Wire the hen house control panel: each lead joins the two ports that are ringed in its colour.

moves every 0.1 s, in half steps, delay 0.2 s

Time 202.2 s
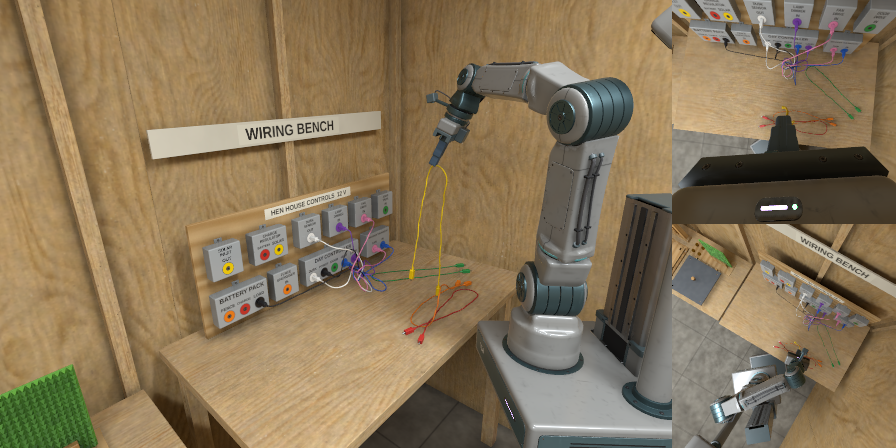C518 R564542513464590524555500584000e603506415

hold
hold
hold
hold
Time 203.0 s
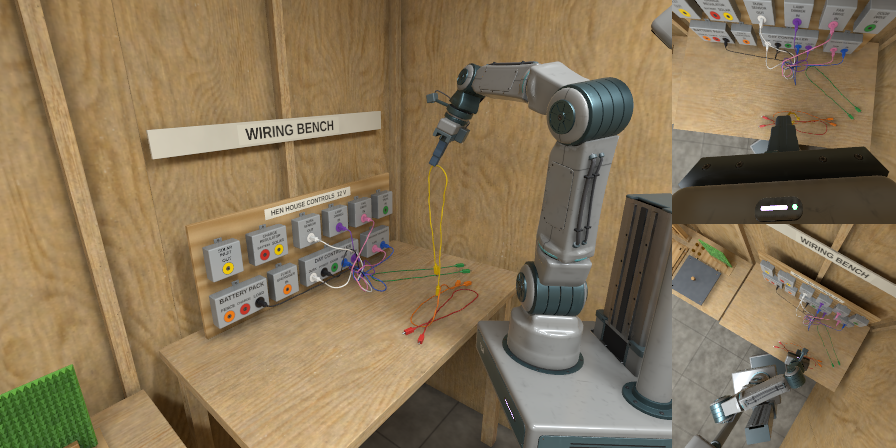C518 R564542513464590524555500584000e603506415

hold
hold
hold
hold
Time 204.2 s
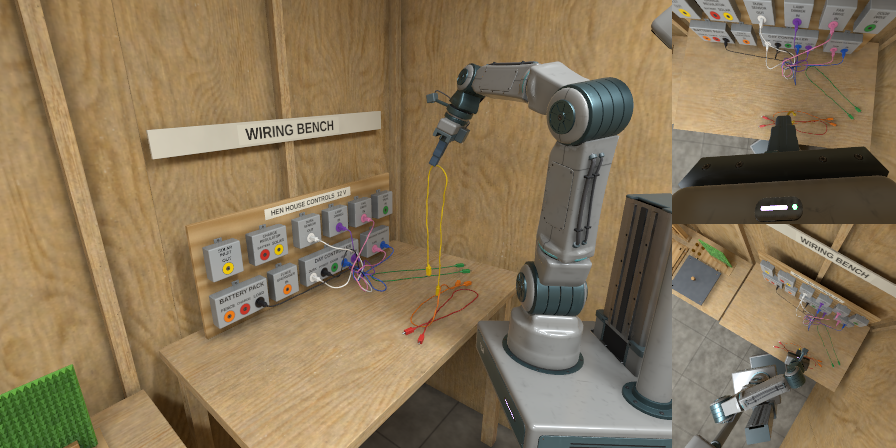C518 R564542513464590524555500584000e603506415

hold
hold
hold
hold
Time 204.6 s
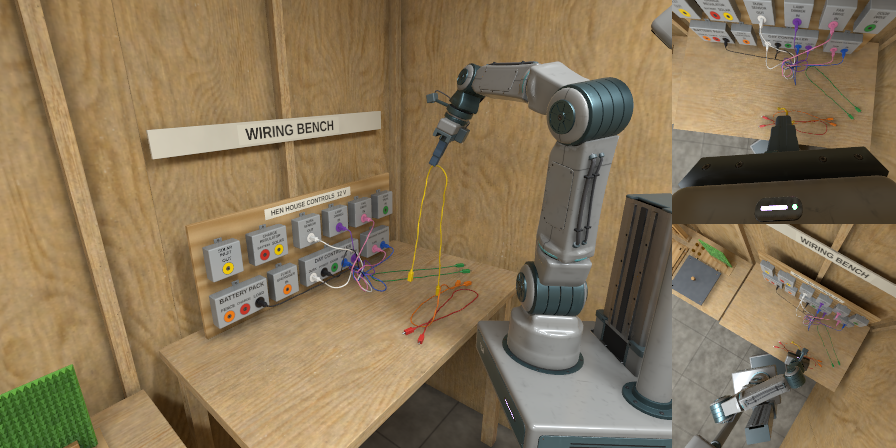C518 R564542513464590524555500584000e603506415

hold
hold
hold
hold
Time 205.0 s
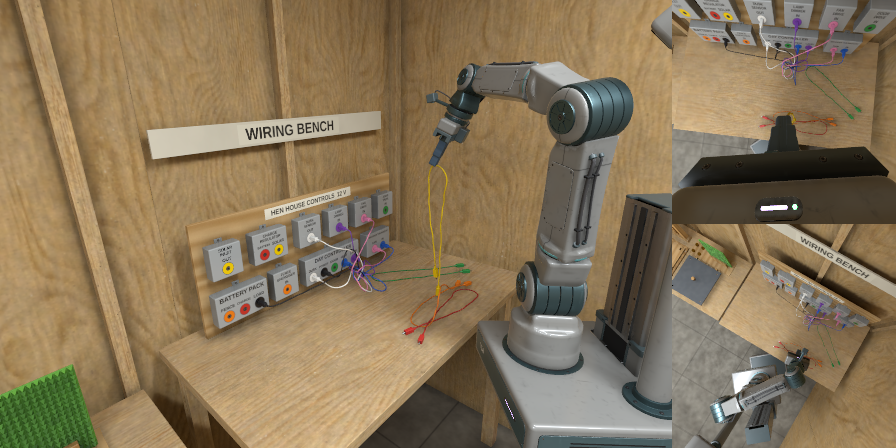C518 R564542513464590524555500584000e603506415

hold
hold
hold
hold
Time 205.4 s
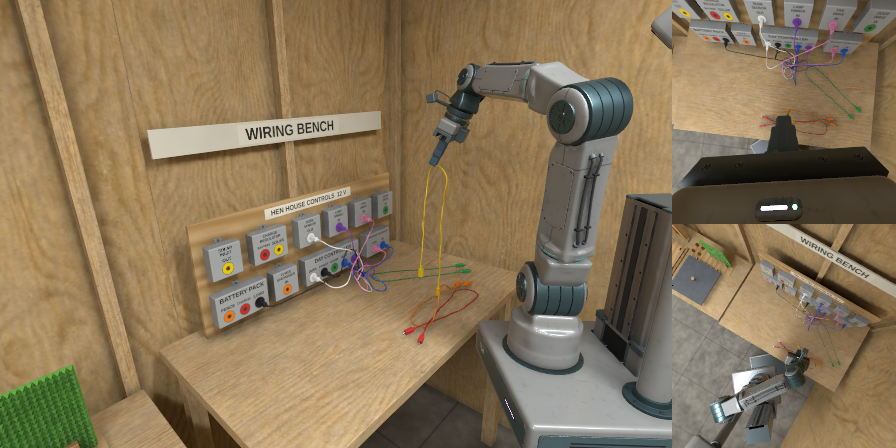C518 R564542513464590524555500584000e603506415

hold
hold
hold
hold
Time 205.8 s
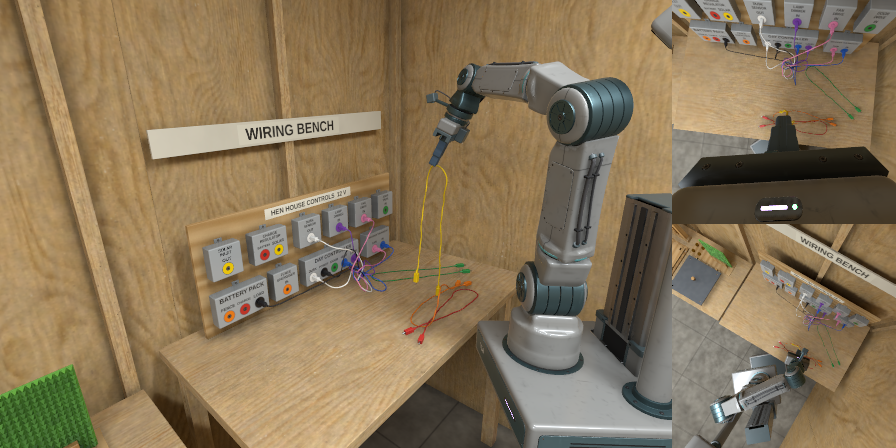C518 R564542513464590524555500584000e603506415

hold
hold
hold
hold
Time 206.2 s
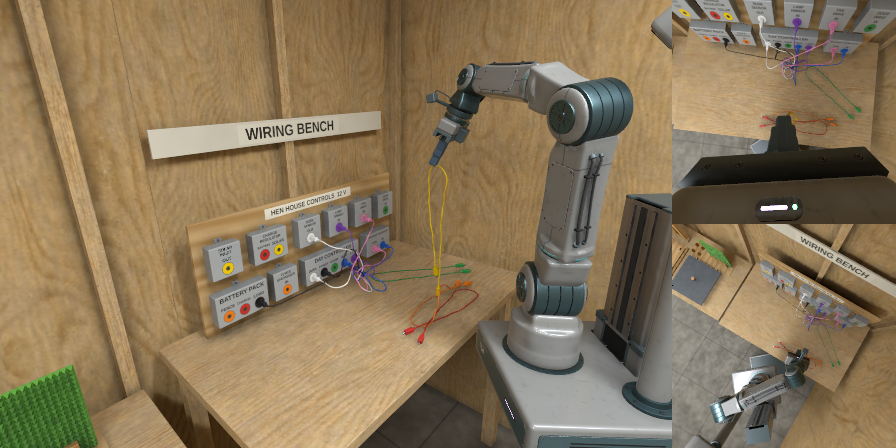C518 R564542513464590524555500584000e603506415

hold
hold
hold
hold
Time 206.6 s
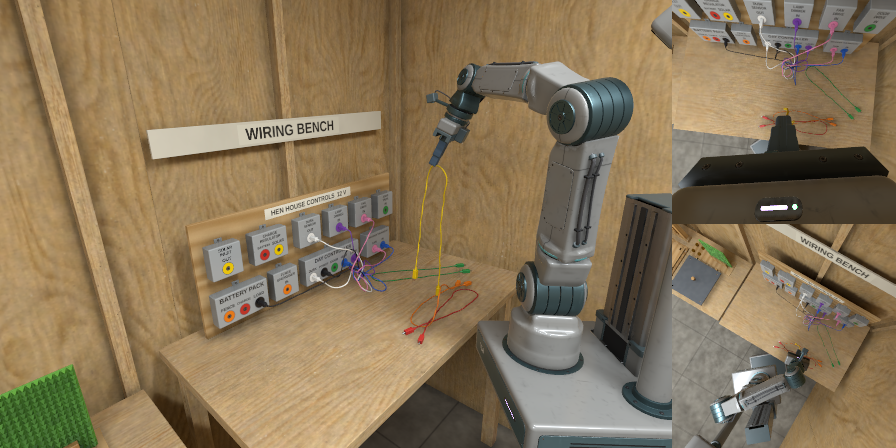C518 R564542513464590524555500584000e603506415

hold
hold
hold
hold
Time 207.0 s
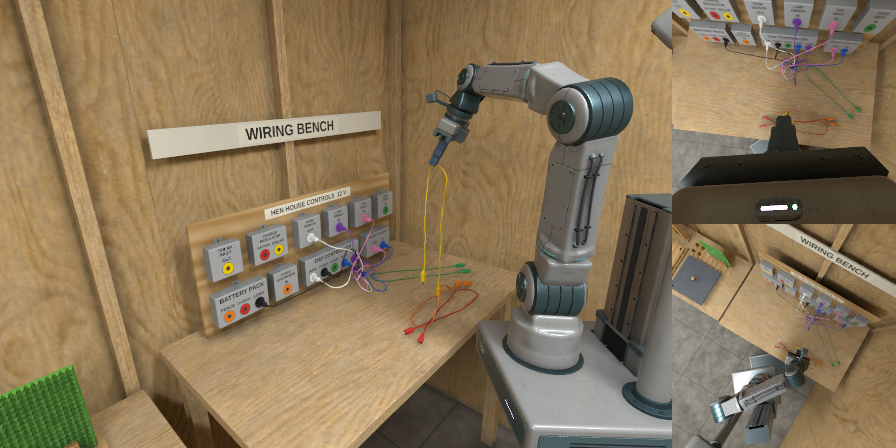C518 R564542513464590524555500584000e603506415

hold
R492482500
R479464499
R460448496
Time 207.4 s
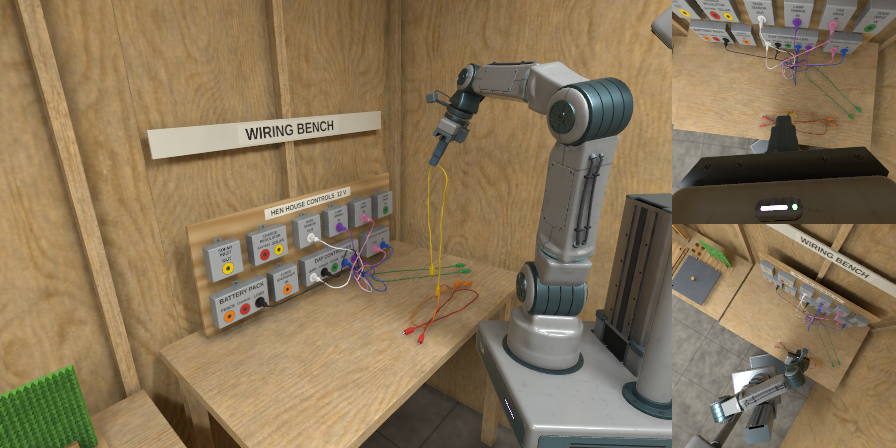C518 R564542513464590524555500583000e603506415

R446448489500498498500
R428470475497494497500
R416498463497494497500e493500506
R410518455497492495500e492500500
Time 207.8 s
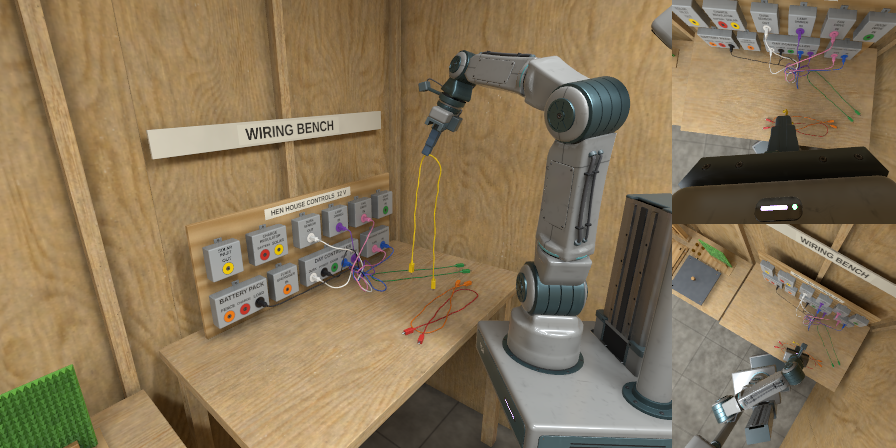C518 R557533512464590524555500584000e603505418

R409526451497492495500e492500502
R411532450497492495500
R415536451497492495500
R420540446497492495500
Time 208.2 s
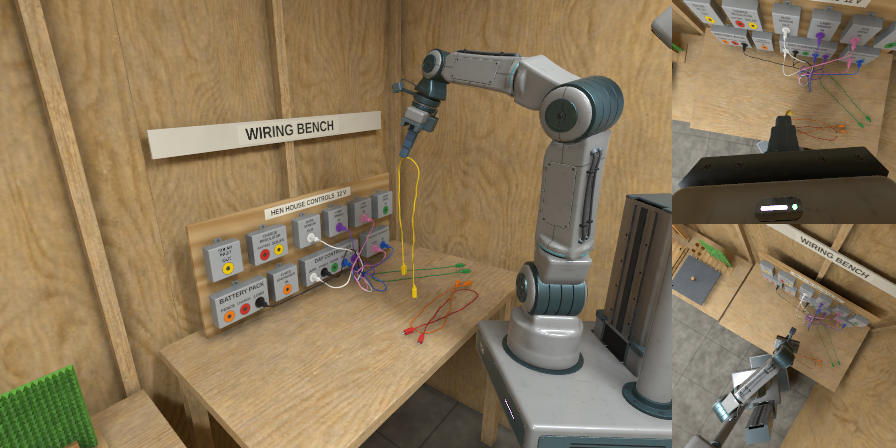C518 R539535504466592520550500586000e602505419

R424546445497492497500
R432554443497494495500
R438560441497494495500
R444566442497494495500e494500510
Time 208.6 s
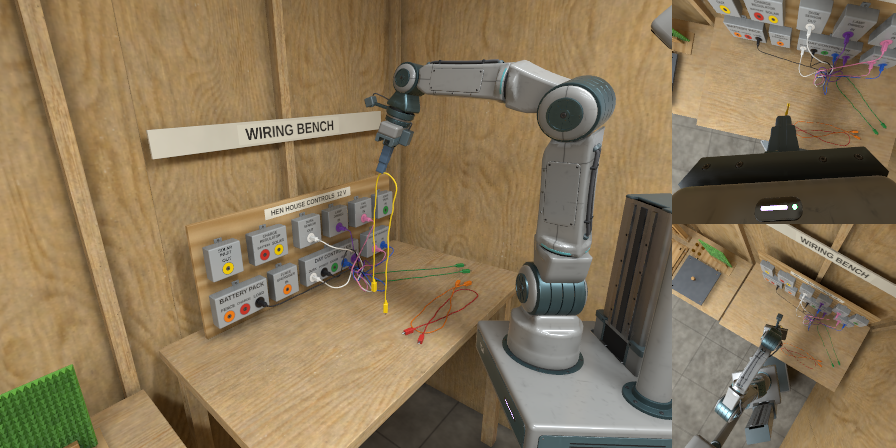C518 R521544492469594516545500589000e602504423

R450570440497494497500
R458574440497494497500
R462578439497494495500
R464578441499496494500
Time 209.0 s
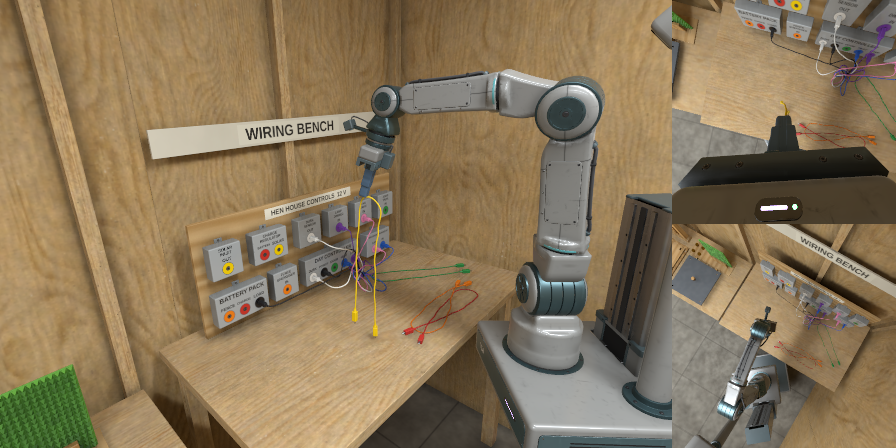C518 R510558480472595513542500591000e601504425

R462580441499496494500
R464576441497496497500
R463574443495494497500
R462576441497494497500
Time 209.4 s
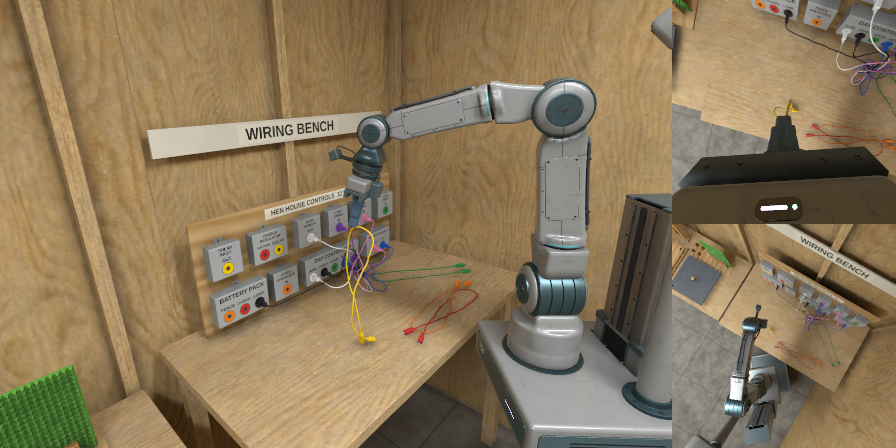C518 R504572469476596511539499592000e601504434

R462578438499496494500
R464576441499496496500
R467574444497496497500
R468572446
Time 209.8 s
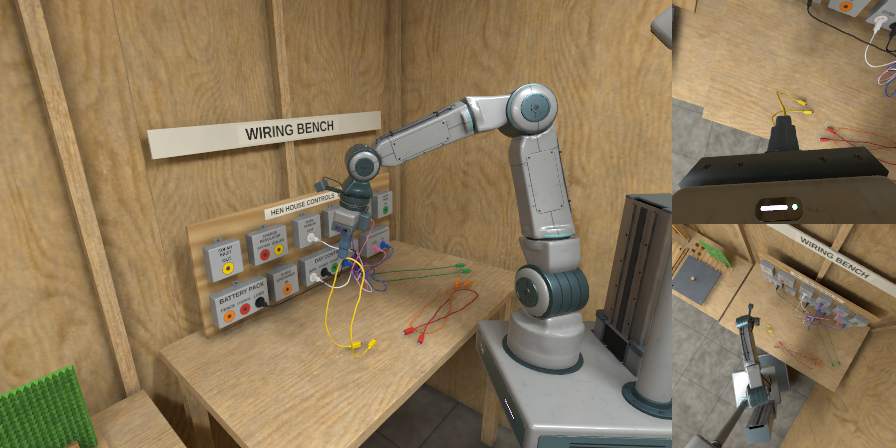C518 R497588457479597509536500593000e594507456

R467570444500498498500
R468568446500496498500e431530520
R470568448e432532515
R471566450
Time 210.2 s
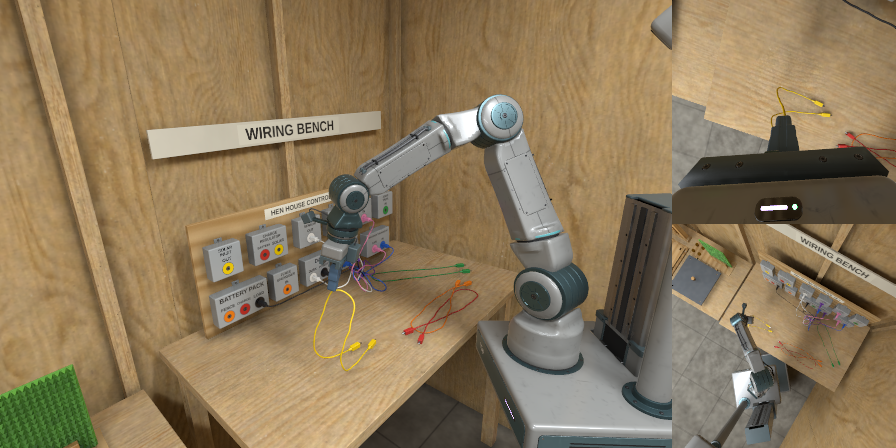C518 R490604444481598507534499594000e577514463

R470566448500498500500
R471564450500496500500
R471564452
R473564451
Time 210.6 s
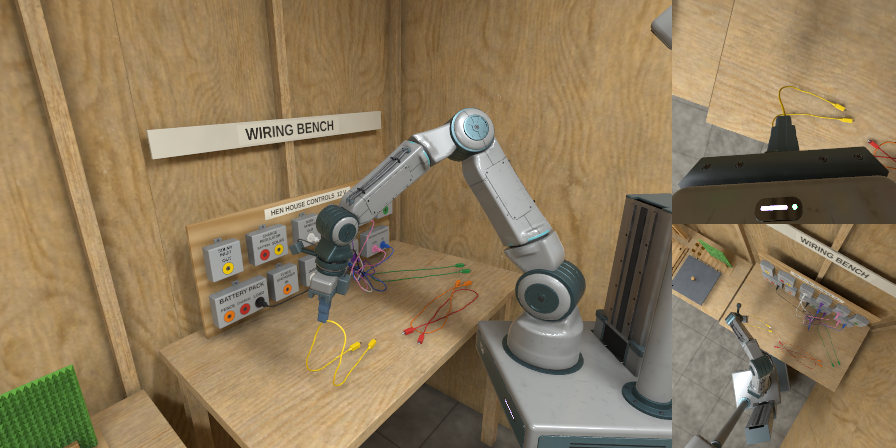C518 R484616435482598507532500595000e567519464

R473564449499498502500e439538487
R471564452
R472564454500498500500
R473564451500498500500
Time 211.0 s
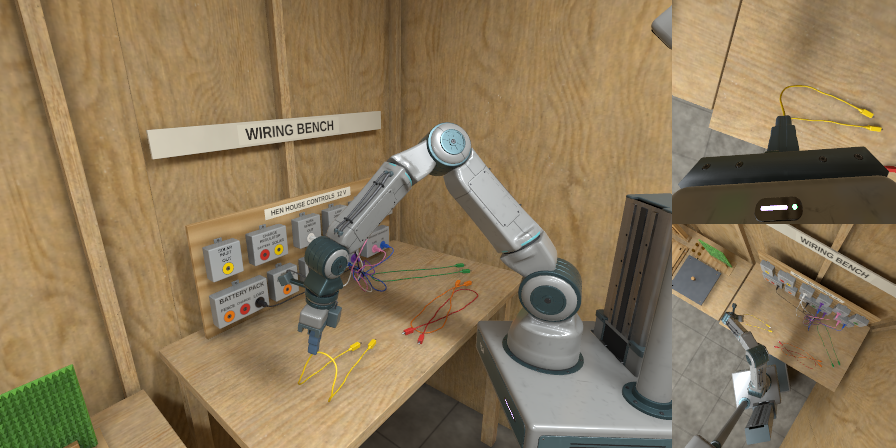C518 R478631424481598506530500595000e551528460

R473564449500496500500
R473562451
R472562454e449550472
R475560459e456548474
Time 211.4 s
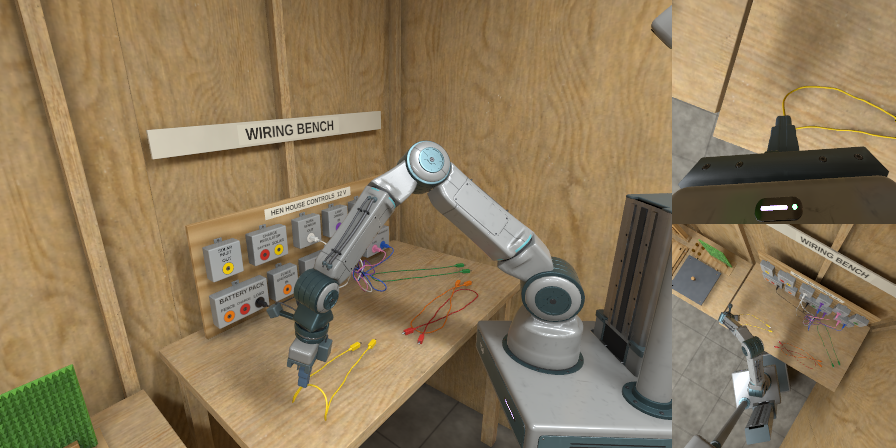C518 R473644414482598506528500596000e540537454

R481558468e463544476
R488548476500498502500
R492536484
R494520493
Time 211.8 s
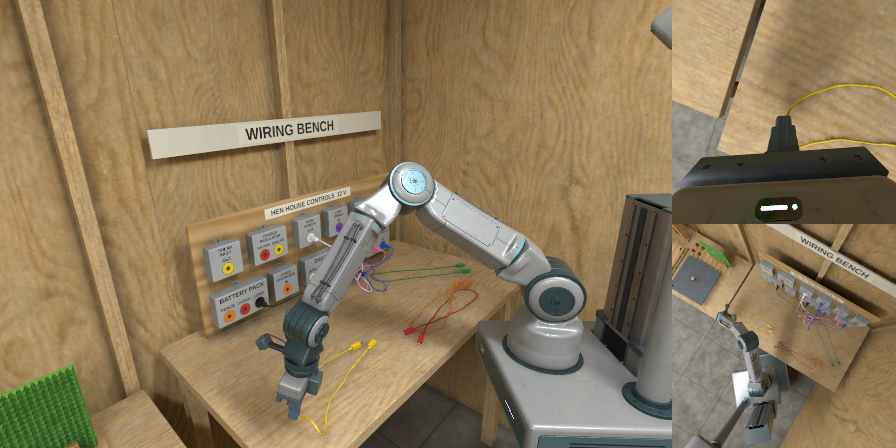C518 R468656406481598506528500596000e532546449

hold
hold
hold
hold
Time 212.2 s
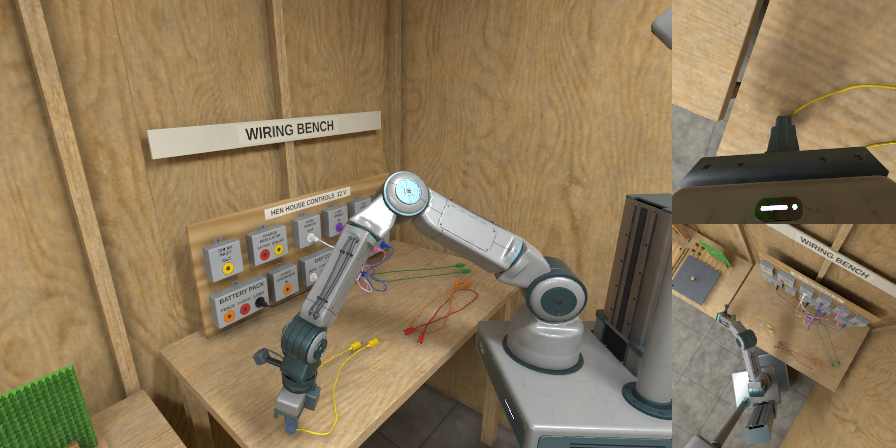C518 R467660405481598506528500596000e531548447

hold
R500500500500500500530
hold
hold
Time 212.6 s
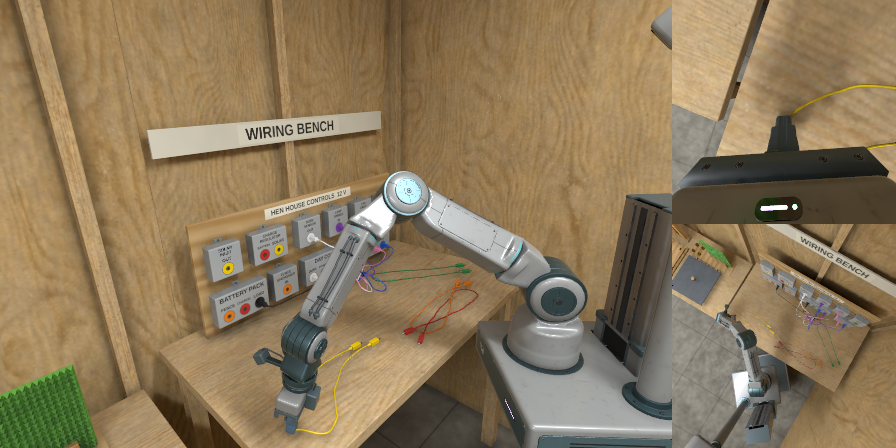C518 R467660405481598506528500596000e531547447

hold
R502496500
R503480503
R508462508500498500500
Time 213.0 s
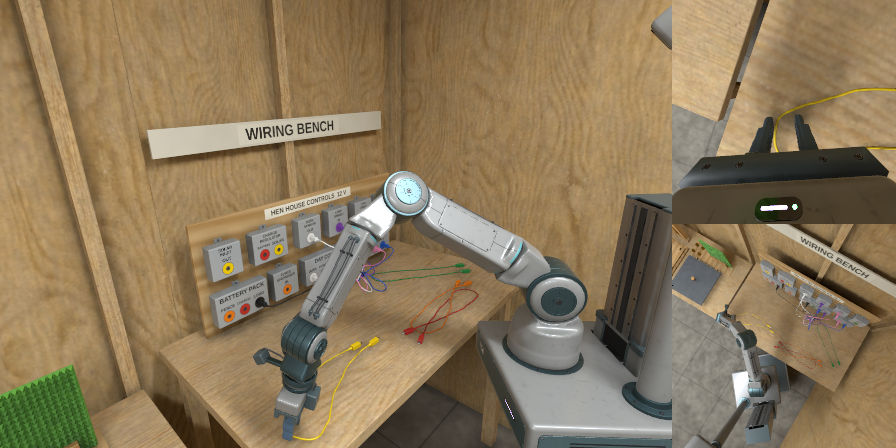C518 R467660405481598506528500596030e531547447

R523446525500494498500
R540442544499488494500
R558454566498484492500e554454567
R571472577498480492500e557460572
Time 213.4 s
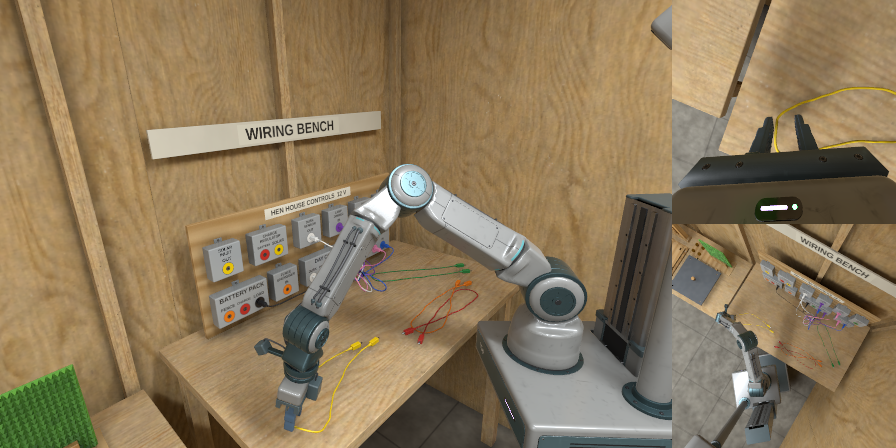C518 R470652408481598505525500597030e537540452

R577484584499478494500e563462571
R577486584499478494500e568462563
R577486584501478496500e570464559
R576486582501478498500
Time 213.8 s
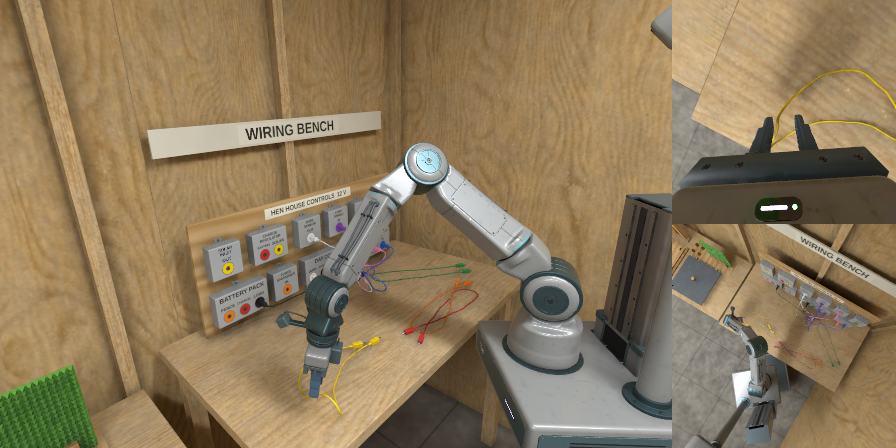C518 R484646423485599502511500599030e550532466

R576484582500478500500
R577484584500478502500
R577486584499478504500e595470542
R577486584500478508500e601472540
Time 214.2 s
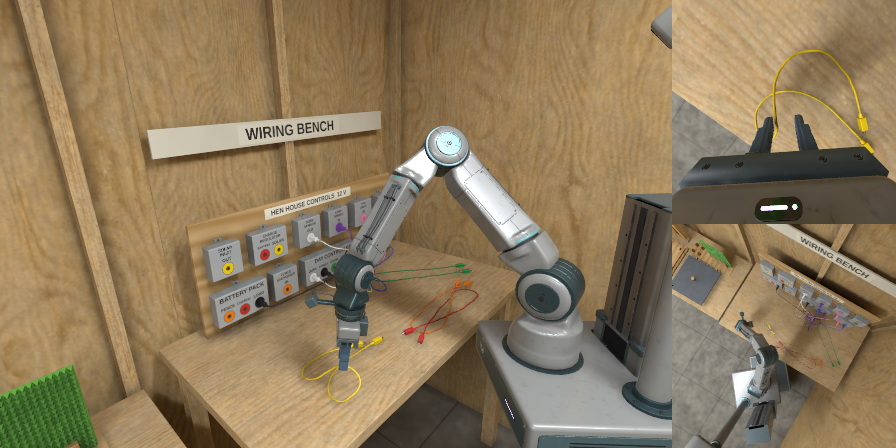C518 R499643440486599499496500600030e566524476

R577484584499478511500e609476539
R577484584497478513500e616482535
R574486582496480516500e623492537
R574486580496480517500e628498532
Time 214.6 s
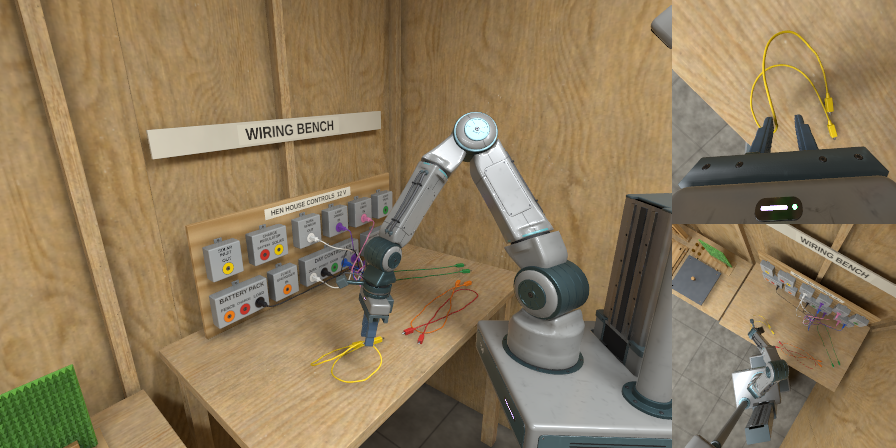C518 R515639457479598496480500598030e588519483

R574486582495480520500e636508532
R577488584493478522500e649528541
R577498584489478523500e665564564
R574514582490480525500e672602576
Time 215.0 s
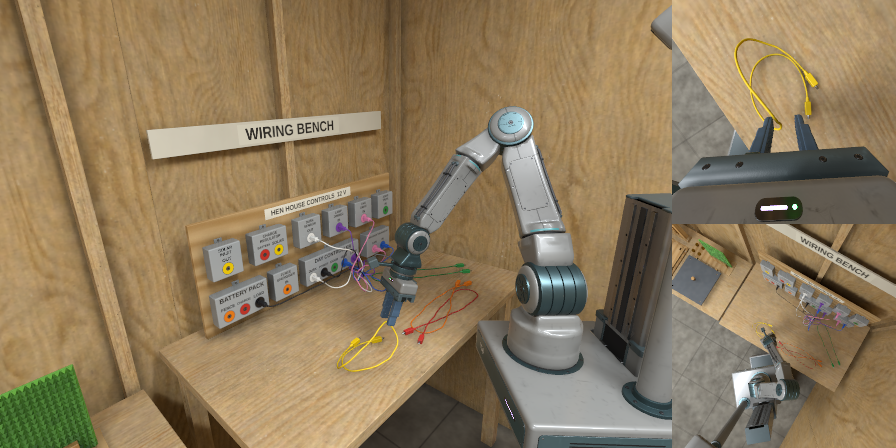C518 R529637473468594488466500594030e615521490

R560540565489484523500e641620576
R540562545489488521500e597614564
R520564522492492517500e547584546
R509552510496498509500e518552531
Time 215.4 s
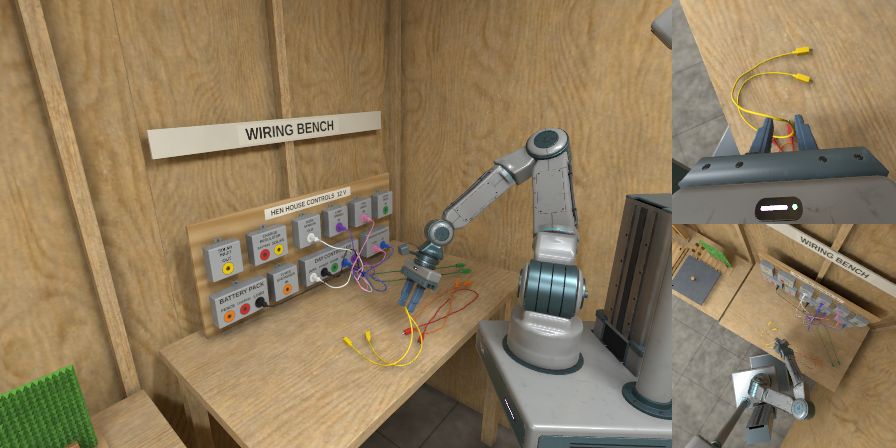C518 R542639486456587478455500589030e639537502

R502528501499500504500e501522514
hold
hold
hold
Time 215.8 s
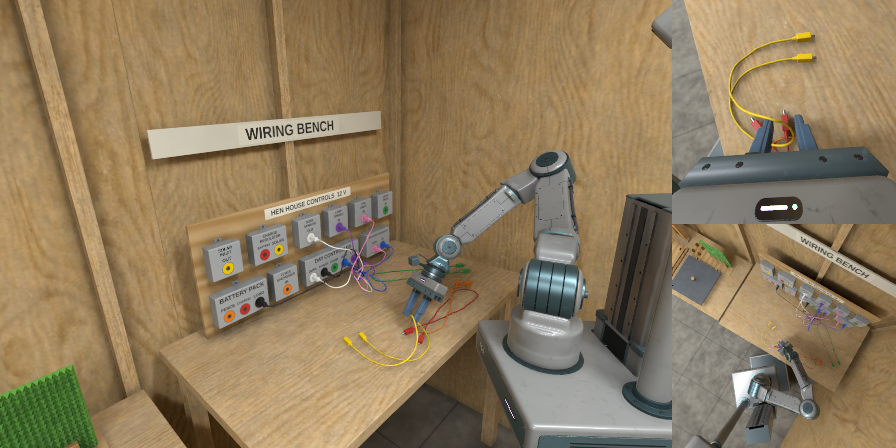C518 R544650489449582473452500588030e645550509

hold
hold
hold
hold
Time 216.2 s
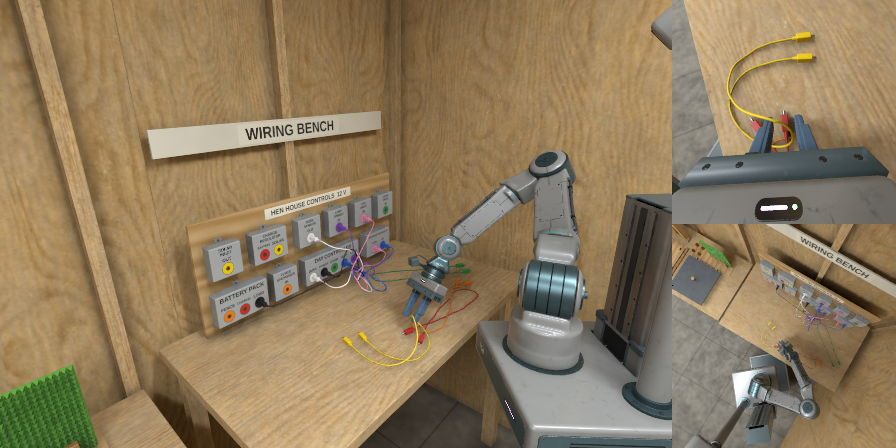C518 R544650489449582473452500588030e645550509

R500500500500500500470
hold
hold
hold
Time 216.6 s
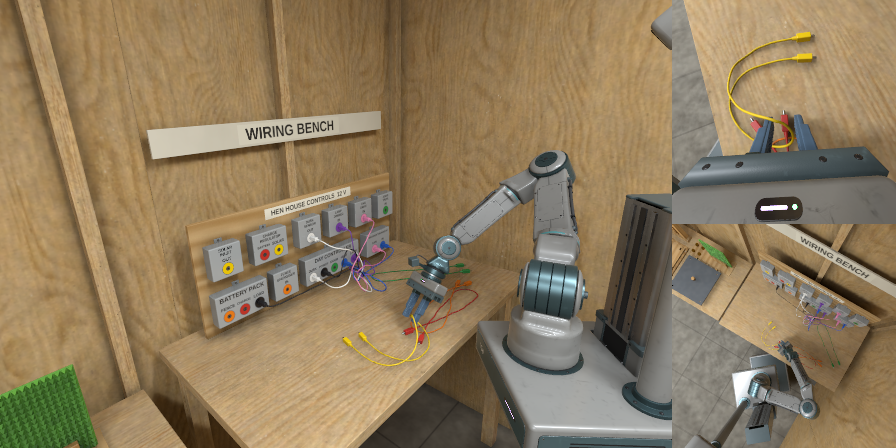C518 R544650489449582473452500588003e645550509

R499492496
R494474491
R482456480501502498500
R468446465501508496500
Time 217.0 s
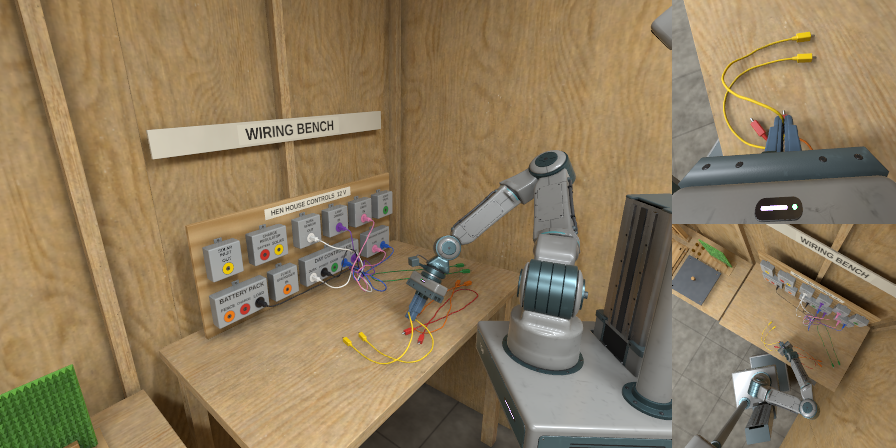C518 R544649489449582473452500588002e645550509

R449450447504514493500
R435466432505520488500
R425482424507524486500
R425490422504526484500
